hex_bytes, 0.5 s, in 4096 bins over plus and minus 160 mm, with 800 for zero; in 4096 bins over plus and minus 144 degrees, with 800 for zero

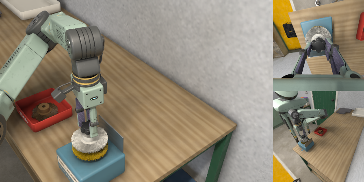R -100 587 620, 0 100 1, -49 0 87, 41. Base. Camera 1610, 3 60 80, 100 -4 0

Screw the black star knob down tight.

8068058037FC7FFACAB35800800800
